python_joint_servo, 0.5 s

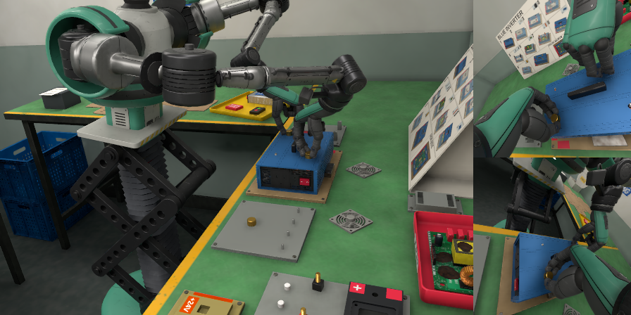R joints 93 20 -95 65 124 -89 -102, 487 -41 89, 1 -2 -100, -82 57 -2, 10, tips 15 34 124, 24 59 126, 6 61 125, -10 40 63, -21 39 57. L joints 115 36 -121 133 53 -85 124, 402 97 87, 0 2 -100, -94 -35 -1, 12, tips 15 -33 124, 24 -61 125, 6 -59 126, -10 -40 65, -22 -39 59. Torso joints 241. Base. Camera 681 -938 492, -36 84 -41, 93 36 -8
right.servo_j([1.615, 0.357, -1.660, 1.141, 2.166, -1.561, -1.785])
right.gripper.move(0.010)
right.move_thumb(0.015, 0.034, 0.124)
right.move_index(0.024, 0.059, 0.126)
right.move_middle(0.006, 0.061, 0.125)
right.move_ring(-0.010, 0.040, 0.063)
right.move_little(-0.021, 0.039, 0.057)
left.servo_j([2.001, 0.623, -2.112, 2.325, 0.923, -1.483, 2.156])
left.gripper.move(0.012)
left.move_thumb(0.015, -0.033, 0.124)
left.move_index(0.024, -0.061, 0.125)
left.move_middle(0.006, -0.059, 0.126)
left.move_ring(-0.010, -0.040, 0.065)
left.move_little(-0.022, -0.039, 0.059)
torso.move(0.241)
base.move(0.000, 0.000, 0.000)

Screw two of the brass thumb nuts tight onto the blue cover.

right.servo_j([1.707, 0.719, -1.785, 1.682, 1.961, -0.833, -0.716])
right.gripper.move(0.000)
right.move_thumb(0.016, 0.044, 0.121)
right.move_index(0.022, 0.052, 0.124)
right.move_middle(0.006, 0.056, 0.123)
right.move_ring(-0.010, 0.040, 0.058)
right.move_little(-0.021, 0.040, 0.054)
left.servo_j([2.126, 0.993, -2.284, 2.348, 0.921, -0.697, 0.942])
left.gripper.move(0.000)
left.move_thumb(0.016, -0.043, 0.121)
left.move_index(0.023, -0.055, 0.124)
left.move_middle(0.005, -0.052, 0.123)
left.move_ring(-0.010, -0.040, 0.060)
left.move_little(-0.020, -0.040, 0.055)
